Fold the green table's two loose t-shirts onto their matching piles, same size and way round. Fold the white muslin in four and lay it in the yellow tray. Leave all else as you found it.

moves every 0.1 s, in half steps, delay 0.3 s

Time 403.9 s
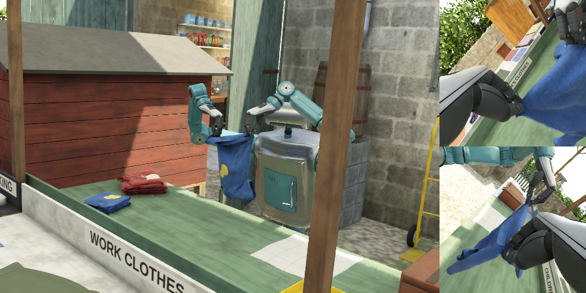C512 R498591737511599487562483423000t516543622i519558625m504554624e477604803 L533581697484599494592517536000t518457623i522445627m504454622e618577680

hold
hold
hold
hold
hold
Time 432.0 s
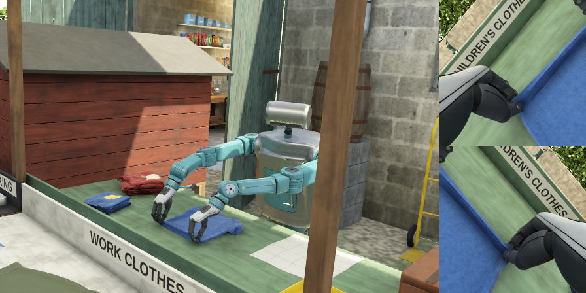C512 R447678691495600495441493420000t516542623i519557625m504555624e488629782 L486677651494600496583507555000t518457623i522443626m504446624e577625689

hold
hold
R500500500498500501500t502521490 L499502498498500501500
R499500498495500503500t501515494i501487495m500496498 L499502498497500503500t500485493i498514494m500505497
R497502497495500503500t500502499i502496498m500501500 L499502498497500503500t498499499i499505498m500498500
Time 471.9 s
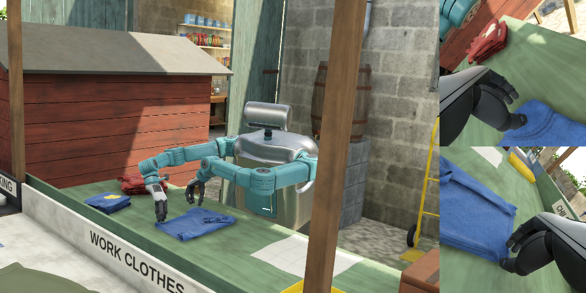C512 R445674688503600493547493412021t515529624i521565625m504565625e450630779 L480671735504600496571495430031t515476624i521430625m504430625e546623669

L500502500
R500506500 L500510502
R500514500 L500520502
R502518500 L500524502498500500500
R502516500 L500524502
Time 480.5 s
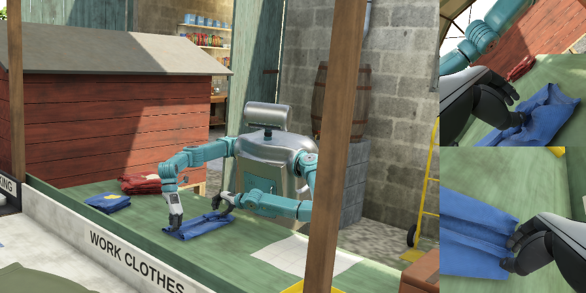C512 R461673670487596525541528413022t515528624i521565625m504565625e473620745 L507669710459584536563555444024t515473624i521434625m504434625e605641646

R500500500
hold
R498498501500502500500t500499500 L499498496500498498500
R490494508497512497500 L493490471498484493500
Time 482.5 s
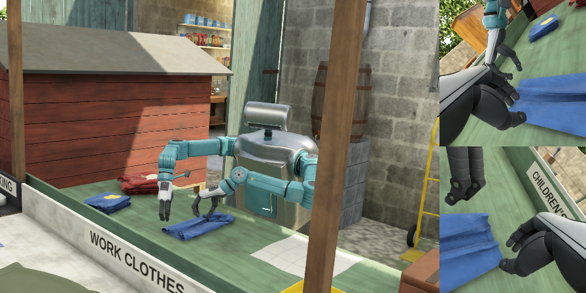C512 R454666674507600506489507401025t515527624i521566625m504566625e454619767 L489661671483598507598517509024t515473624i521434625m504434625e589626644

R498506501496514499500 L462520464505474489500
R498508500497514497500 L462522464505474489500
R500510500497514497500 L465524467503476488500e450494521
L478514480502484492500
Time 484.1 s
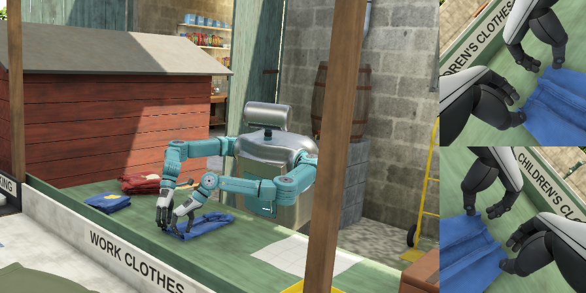C512 R454673672510599503466507406025t515527624i521566625m504566625e455620766 L471674657502599511589493546024t515473624i521434625m504434625e565626653

R500516500502500500500t501501500 L500514500500500498500t500499500
R500508500502500500500i500499500m500499500 L500508500500500498500i500501500m500501500
R500502500502500499500t500502500i500498500m500498500 L500504500503500497500t500498500i500502500m500502500
R500502502502500499500t500504499 Lt500496499m500501500
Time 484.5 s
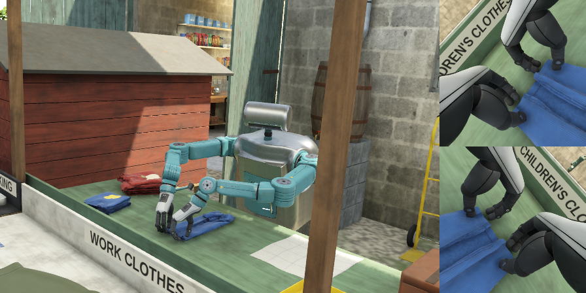C512 R454678672511599505464509407025t515527624i521566625m504566625e456623765 L471678657504599511588491547024t515473624i521434625m504434625e564628654

R500502502504500499500t501508498i500495499m500498499 L502504500t501492498i500504499m500502499
R501502502t501513497i500492498m500496499 L503504503501500496500t501487497i499507498m500503499
R501502502502498499500t501515496i500490497m500495499 Lt501484495i499510497m500505499
R501502502502498499500t501514495i500491497m500495498 L501502502503500497500t501483494i499511497m500505499
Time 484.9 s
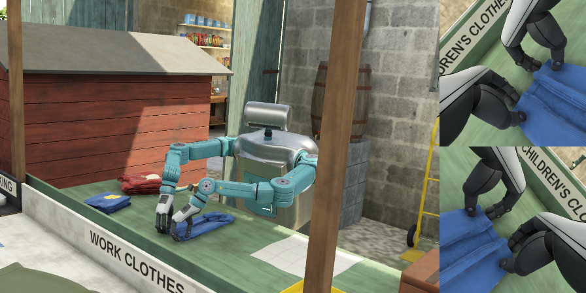C512 R454679672511599506464510407021t515529624i521565625m504565625e456623764 L471679657505599512588490547021t515471624i521435625m504435625e563628655

R501500502502500499500t501510497i500493498m500496499 L504500501t501487495m500505499
R501500502502500499500 L504500501500500498500t501491497
R501500502502500499500i499494498m500497500 L503500503500500498500i500507497m500503499
R501500502t500508498i499493498m500497500 L503500503503500497500t501493498
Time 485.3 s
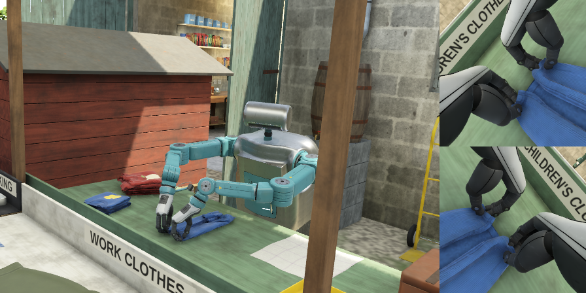C512 R454679673512599509465513407002t516542621i521557623m504560624e456623763 L471679657507599513587487547001t516457620i520443623m504440623e563628655

R501500502502500500500t500508497 Lm500502500
R501500504504500499500m500497499 L501500502500502498500i500508498
Rt501508497i500491497m500497499 L501502502500502498500t501491497i499510497m500503500
R501500502502500499500 L501502502501500496500t501490496i499511496m500503499
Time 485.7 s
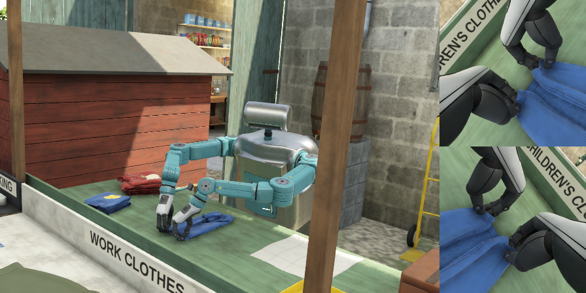C512 R455679673513599510465514407000t516543621i521557624m504558624e457623763 L472679658509599514587485547000t516455620i521442624m504443623e563628655

Rt501511496i499490497m501497499 L504502501t501487495i499513496m500504499
R501500502502500499500t501513495i499489496m501497499 L504502501502500499500
Rt501516493i499487495m500496499 L502502500503500497500t502486494i500514495m500504499
R500502500502500499500t502518492i499485494m500495499 Lt502484492i499516493m500505498
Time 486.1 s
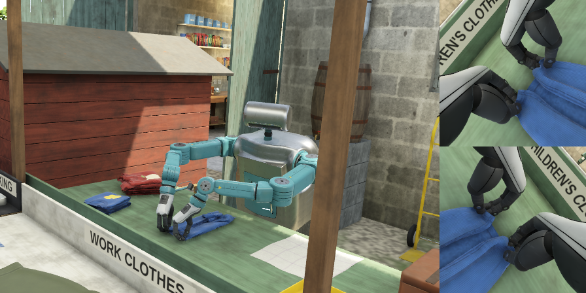C512 R455679674514598513466517408000t516543622i522557624m504555623e457623763 L473679658511598515587483546000t516455621i521442624m504444623e562628655

Rt502519491m500496498 Lt503484492
R500500500502500500500i498484493m500496498 L502502500500500498500i499516493
Rt502519491m500496498
Lm501505498
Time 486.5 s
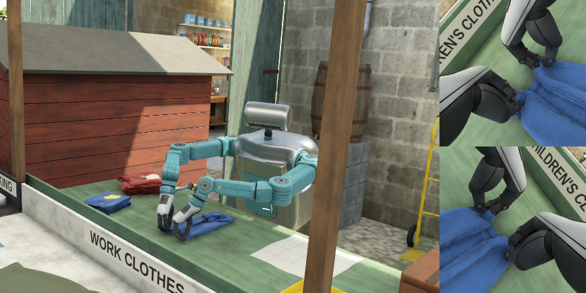C512 R455679674515598514466518408000t516543622i522556625m504553623e457623762 L473679658513598516587481546000t515453621i521443625m504446623e562628656

hold
Ri500483493
hold
hold
Rt503520491m501496498 Lt503486494
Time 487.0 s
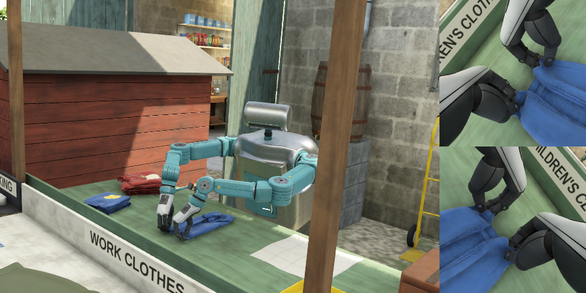C512 R456679674514598515466519408000t515543622i520557625m504552623e457622762 L473679659514598517587480546000t515452620i522444625m504447623e561628656

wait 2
Li497516493
R500498502 L500500500500500502500t503486493
R501490502498500501500m500495498 L502492500497500503500
R505482505493500502500 L505484505497500505500m500505498
R506478508491500502500 L506478508496500507500
R508480508493500502500e487484519 L506476508496500507500e517486488
R508480508493500502500 L508478508496498507500e515484489
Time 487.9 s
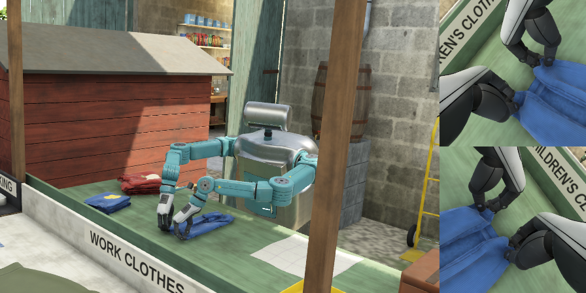C512 R456678675514598514466518408000t515544622i520557625m505553623e457622763 L474679659512598516587482546000t514451620i520443625m504447623e562628655

R509478513493500502500 L510478511497498505500
R511476515493500502500 L511476513496500507500
R515476516491502502500 L515476516496500507500t505485493
R518474519491502502500 L518474519496500507500
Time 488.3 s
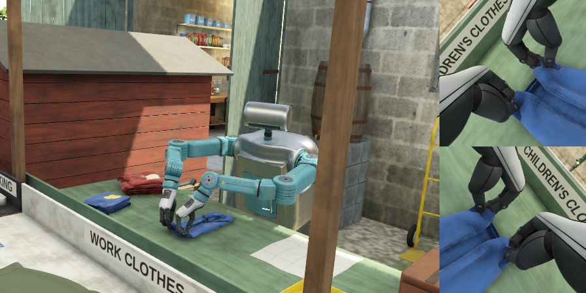C512 R457674676512599509465512407000t515544622i520557625m504552623e454619767 L475674660507599513587488547000t513451620i519443625m504447623e566625653

R519474523491500504500 L519474523496500507500i501517493
R519476525493500504500 L521476524496498507500
R520478526493500502500 L521478524496498507500
R522480526491500502500 L522480526496500507500i497517493m501506497
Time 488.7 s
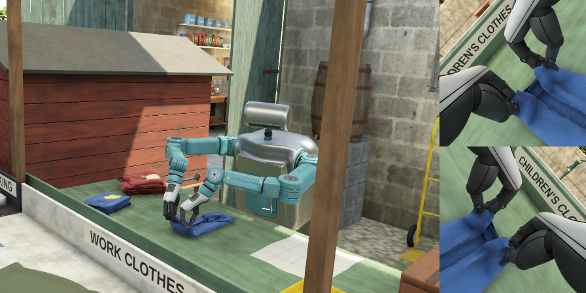C512 R460668679510599502464506407000t515544622i520557625m504552623e451617773 L478668664502600510588494547000t513452620i519443625m504447623e570623650

R522482526491500502500 L522482526496500507500
R522484526493502502500 L522484526496500507500
R524486527493502502500e492490525 L524486527496500507500t504484492
R526488529491500502500e491492527 L526486529496498509500e516492494
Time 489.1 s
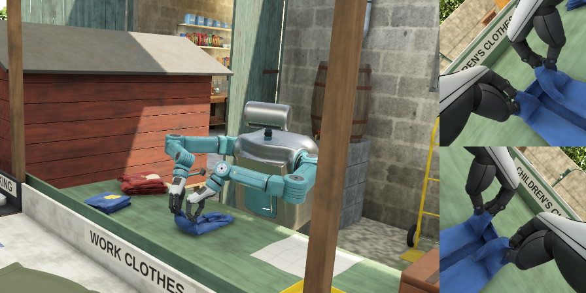C512 R464663685507600496464498407000t515544622i520557625m504552623e448615780 L482664669496600507588501548000t515451620i523444625m504447624e574622648

R525490531491500504500 L525488531496498507500
R525490531491500504500 L525490531496500507500
R525492531493500502500 L526492529496500507500
R526494529493500502500 L526494529496500507500
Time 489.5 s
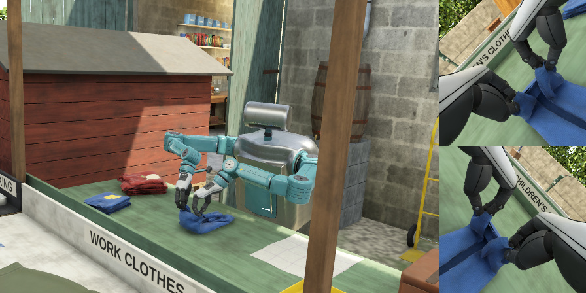C512 R470660690505599489463492407000t515544622i520557625m504552623e447613786 L488660675489599503587508549000t514452621i521444625m505447624e578622647

R526496529493500502500 L526498529496500507500
R524500529493502502500 L526500529497498505500
R524502529 L524502527497498503500
R522502526498500501500 L522502526497500503500
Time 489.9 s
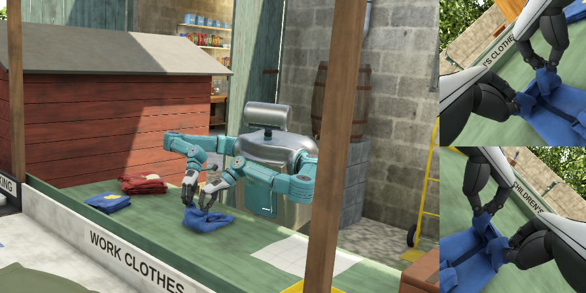C512 R475658697502599483463485408000t515544622i520557625m504552623e445614791 L493658681483599500586515548000t514452621i521444625m505447624e580622646

R522500526496500501500e499498512 L522502526
R522502526496500501500 L522502528499500504500
R522502526496500501500 L524502529499500504500e496498501
R522506526498500501500 L522504526497500503500
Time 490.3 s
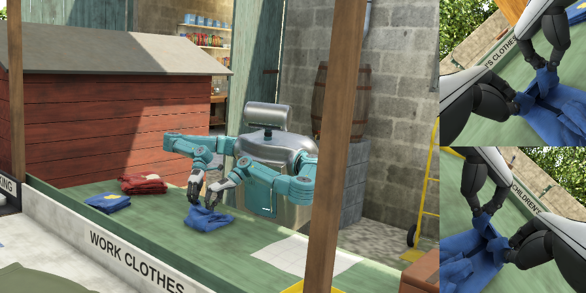C512 R480658703500598479463481409000t515544622i520557625m504552623e445616794 L498658687479598498585519549000t514452621i521444625m505448623e580623646

R519504523498500501500 L518504521
L510502511
R503502503 L503502503500500500500
hold
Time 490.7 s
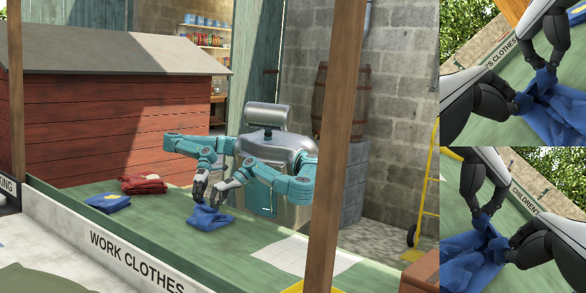C512 R485659708499597476463477410000t515544622i520557625m504552623e444616796 L503659692476597496585523548000t514452621i521444625m505448623e579623646

L500500500
hold
hold
R498500500 L498500500 B499500500
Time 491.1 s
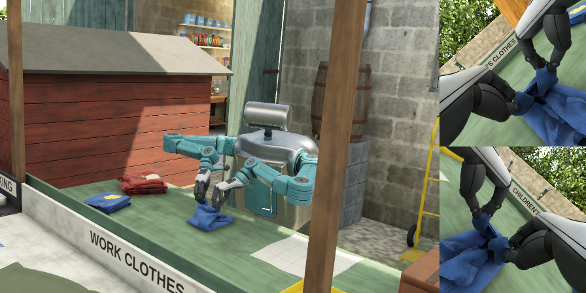C512 R486659710499597475463477410000t515544622i520557625m504552623e444617797 L505659694476597496584523548000t514452621i521444625m505448623e579624647

R497500497 L497500497 B498500500
R497500497 L497500497 B497500500
R497500495 L497500495 B497500500
R495500495 L495500495 B496500500
R494500492 L494500492 B496500500
R494500492 L492500492 B495500500
